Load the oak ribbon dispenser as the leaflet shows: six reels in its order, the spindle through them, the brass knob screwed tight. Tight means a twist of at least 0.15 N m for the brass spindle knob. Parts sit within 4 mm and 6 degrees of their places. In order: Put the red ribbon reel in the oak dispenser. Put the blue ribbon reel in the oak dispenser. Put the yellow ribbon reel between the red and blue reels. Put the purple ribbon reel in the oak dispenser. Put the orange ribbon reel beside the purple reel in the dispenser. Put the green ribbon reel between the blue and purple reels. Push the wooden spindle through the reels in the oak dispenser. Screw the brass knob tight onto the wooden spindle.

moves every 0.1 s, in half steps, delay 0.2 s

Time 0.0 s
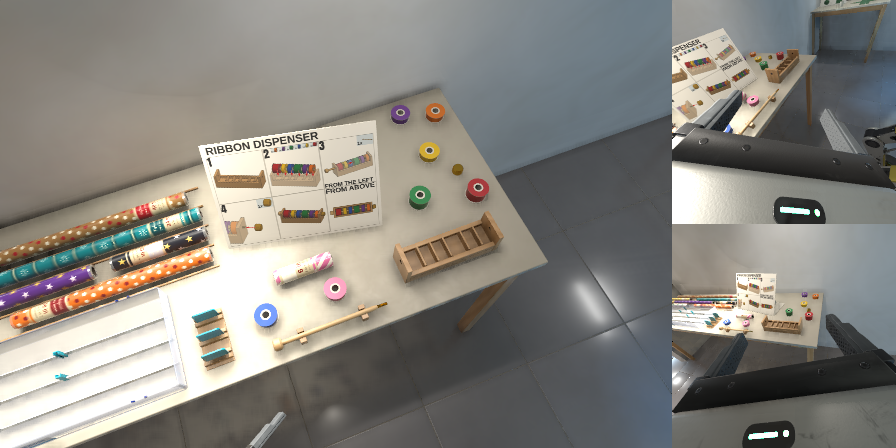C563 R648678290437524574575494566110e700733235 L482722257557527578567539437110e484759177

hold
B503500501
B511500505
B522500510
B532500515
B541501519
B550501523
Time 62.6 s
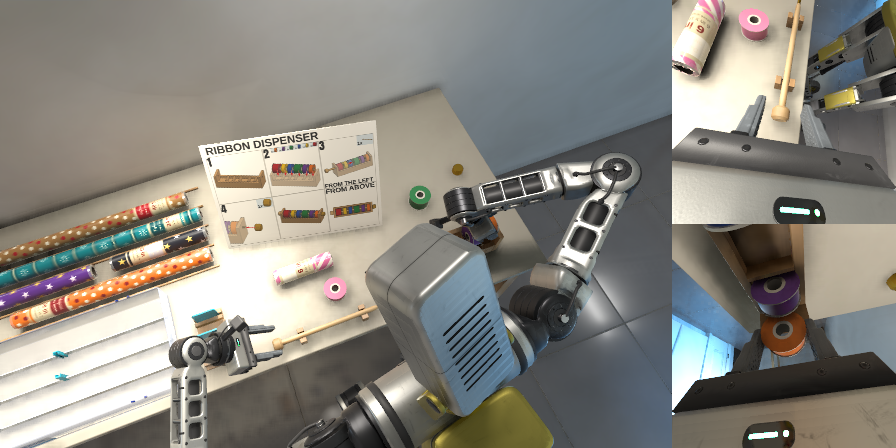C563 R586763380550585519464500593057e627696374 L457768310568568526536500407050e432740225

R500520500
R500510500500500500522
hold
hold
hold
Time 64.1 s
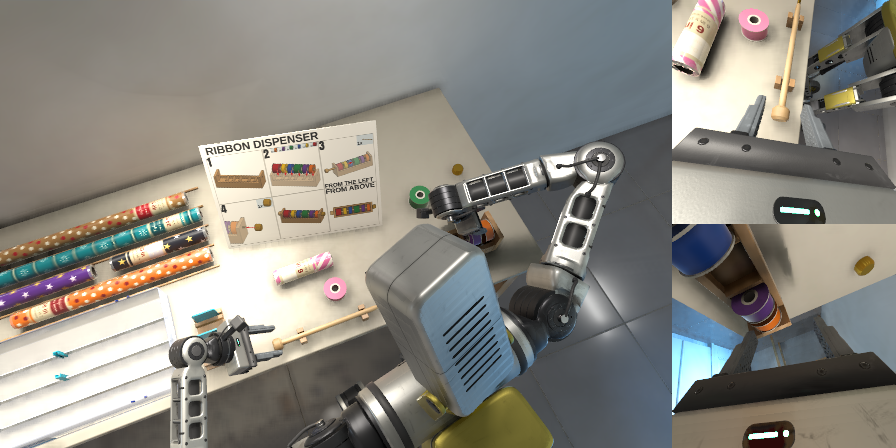C563 R575753388553578533478475594079e615688378 L457768310568568526536500407050e432740225

R465496525543528521500e465488508
R469504520542528525500
R475510516539528528500
R478516513537530531500
R481518512534530534500
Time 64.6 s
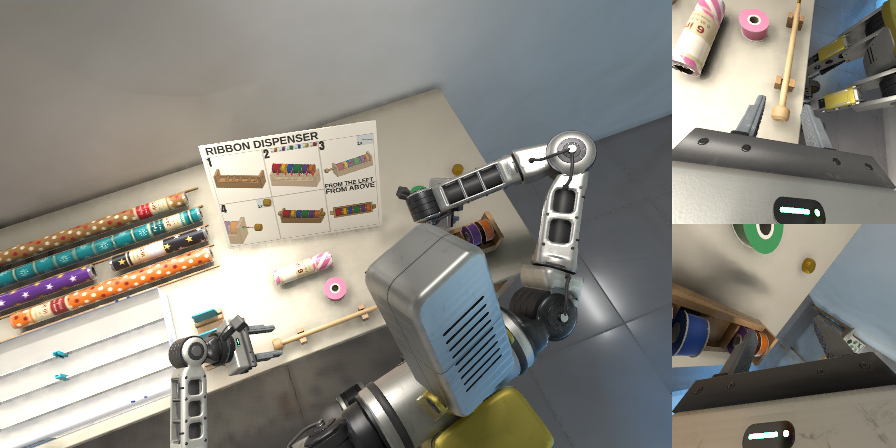C563 R565752394548572549511439579079e605686380 L457768310568568526536500407050e432740225

R483520511534528534500
R484520509533528536500
R482520508531528537500
R481520510530528539500
R481520512530526539500
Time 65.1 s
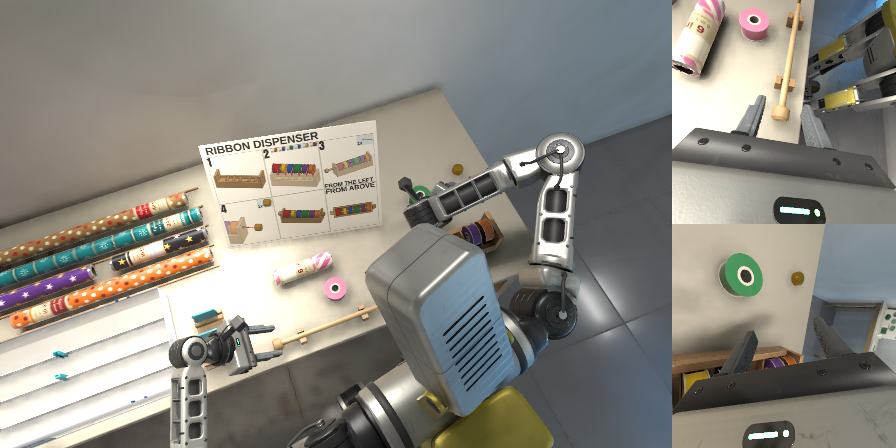C563 R560757397539570560552430548079e603691382 L457768310568568526536500407050e432740225

R481518512527524540500e494518504
R481516512527524542500e497516503
R481516512527522542500
R479516511526520544500
R477514510525520548500
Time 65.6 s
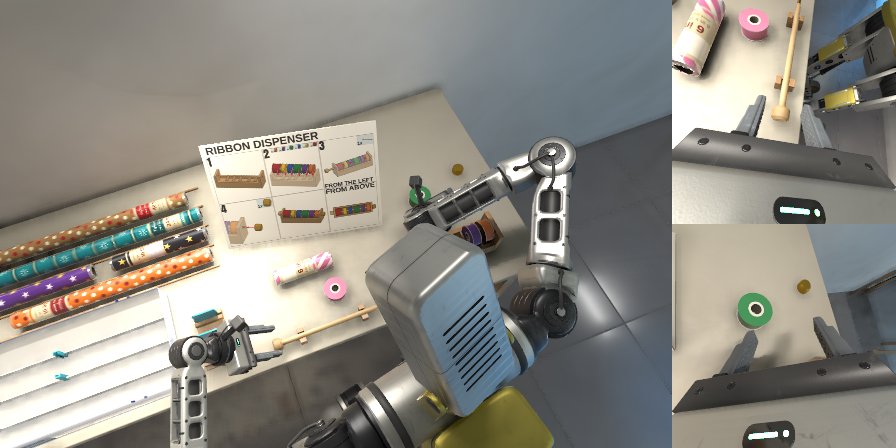C563 R554762400527566570585449515079e602697383 L457769310568568526536500407050e432740225

R478514513523518547500
R478514513519516546500
R481514512516514542500
R486514510511510532500
R491512507507506522500
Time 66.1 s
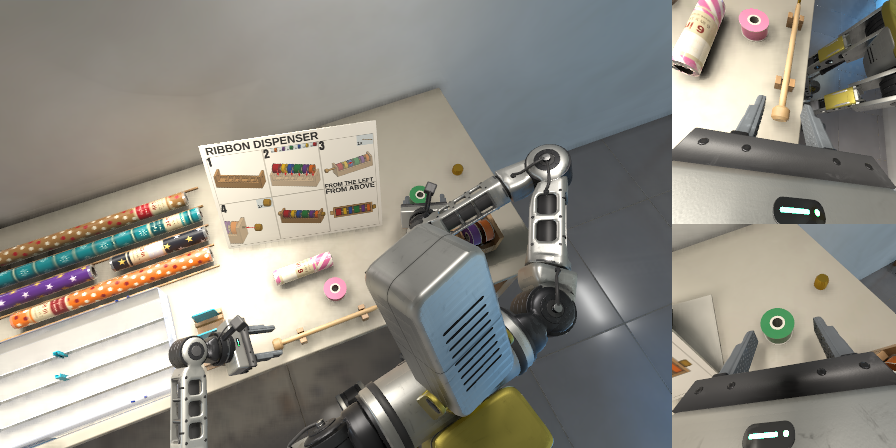C563 R548766404512560579599490493079e604705384 L457768310568568526536500407050e432740225

R496510505e500502500
R500508504
R500504504500500500500
hold
hold
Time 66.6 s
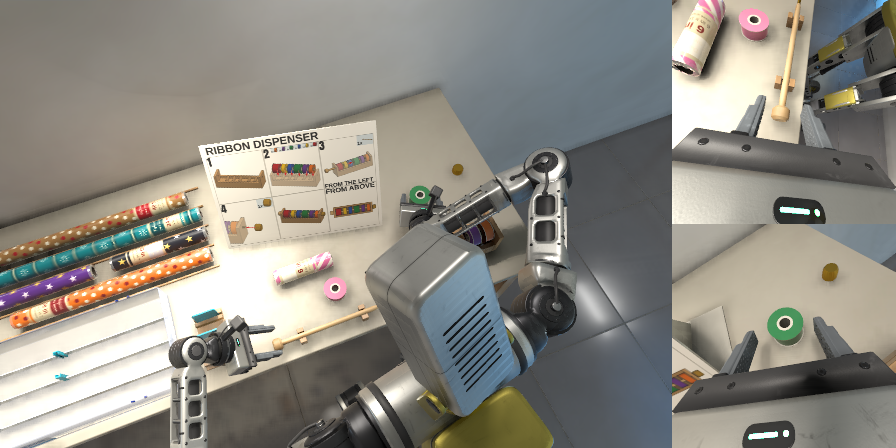C563 R547769405508559580599500490079e604706384 L457768310568568526536500407050e432740225

hold
R502510507
R503520514
R503530520
R503536520
R504532519
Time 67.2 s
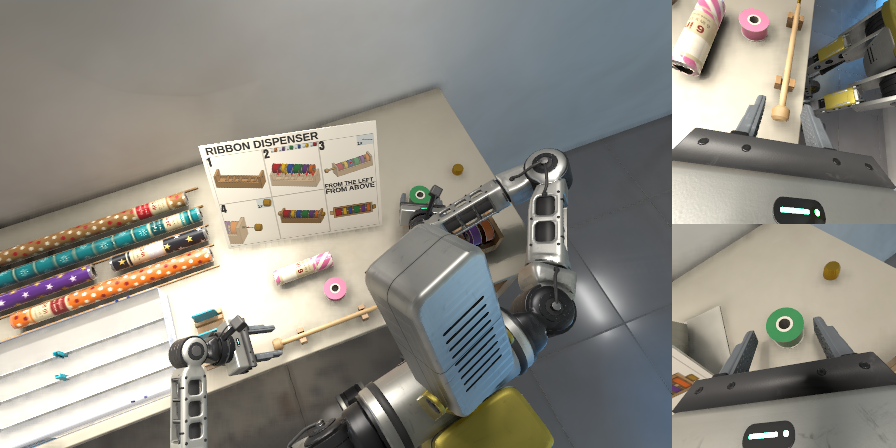C563 R548772407508559580599500490079e604708384 L457768310568568526536500407050e432740225

R501522513
R501512509
R500506504500500500469
hold
hold
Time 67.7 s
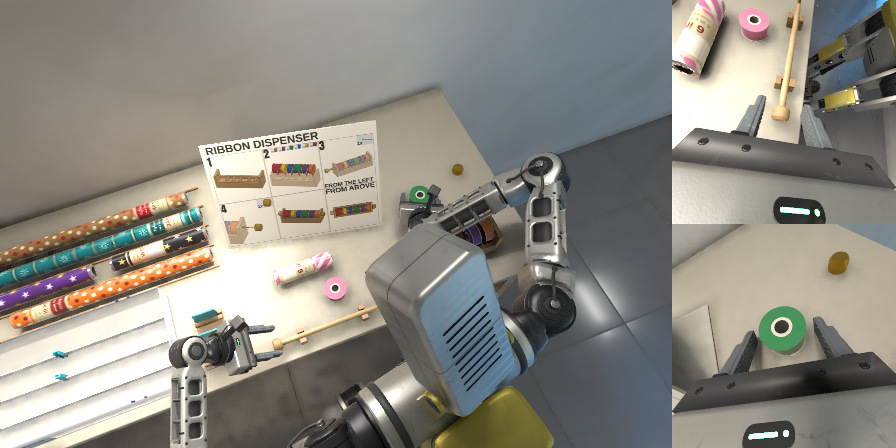C563 R548778411508559580599500490078e604711384 L457768310568568526536500407050e432740225

hold
R500498500
R500484500
R501468498499498497500
R503462486494490481500e503470499
R506462474490482464500e491460501
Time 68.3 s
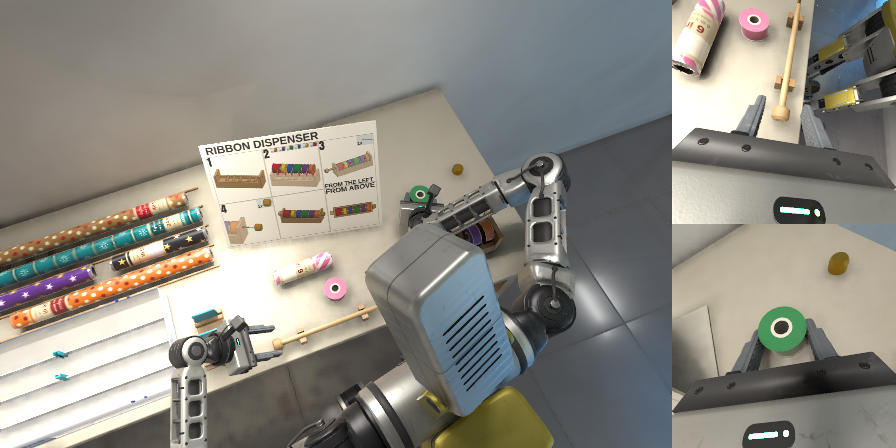C563 R548776411508559580600500490056e605709384 L457768310568568526536500407050e432740225

R508464467487478456500 L500500500
R511468466485476454500
R511474466484476453500
R512474468484476453500
R513476473481476454500
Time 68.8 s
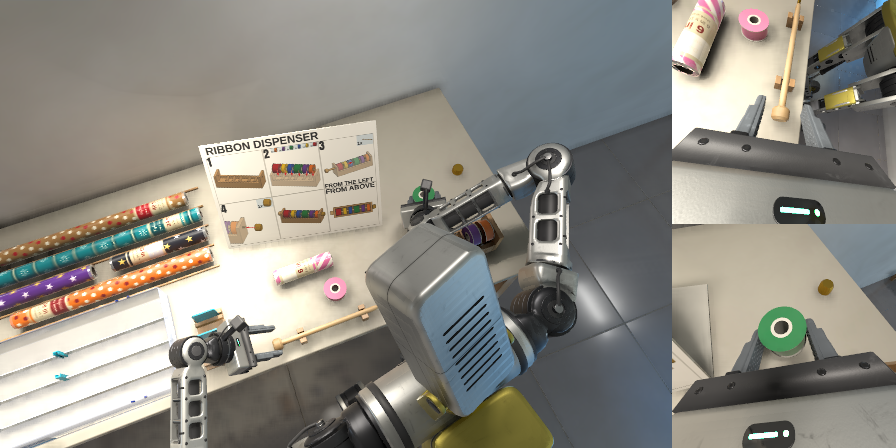C563 R550766404515563576593464511056e603699384 L458769310568568526536500407050e433740225

R514478475479478454500
R515480478479480454500e478468496
R514480480479480454500
R516480480477478455500
R518480481473478458500
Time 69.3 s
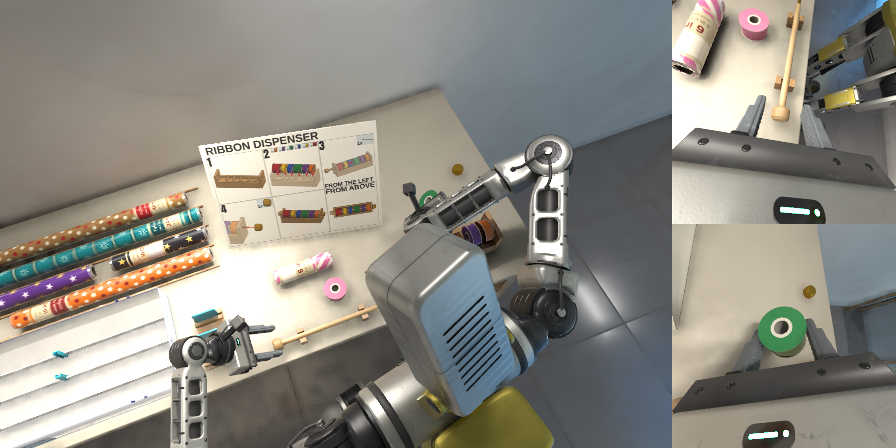C563 R554760396529567569564433538056e598691383 L458769310568568526536500407050e432740225

R518482481471480459500
R515482482469480458500
R515484482468478460500
R516484480465478463500
R517486479462478466500
